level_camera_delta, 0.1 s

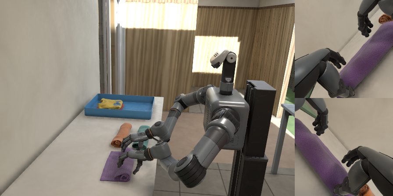R -79 751 1340, -44 90 2, -87 -42 -25, 65, tips 16 6 124, 27 87 125, 6 88 125, -16 87 121. L -79 753 1168, -43 90 0, 86 41 -29, 66, tips 17 -5 124, 27 -88 124, 6 -88 124, -16 -88 121. Base. Camera 1605, 1 30 95, 100 -3 0

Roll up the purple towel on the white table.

R501511500500500508504t501498500i500501500m500501500r500501500 L501510500500501508502t501502500i500499500m500499500r500499500
